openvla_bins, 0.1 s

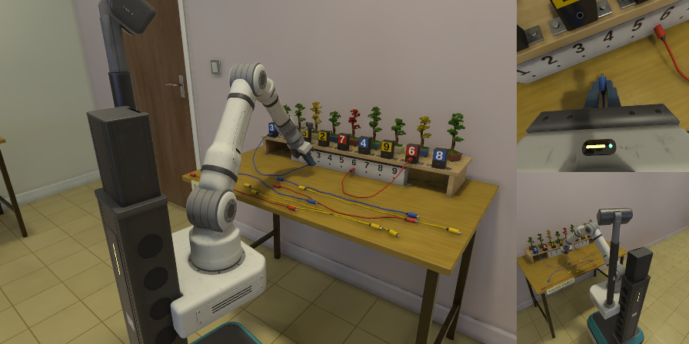R 227 -41 1524, 54 63 56, 52 28 -81, 13. Base. Camera 568, -4 -93 -36

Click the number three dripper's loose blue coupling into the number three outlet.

129 128 133 128 115 123 1 128 128 128
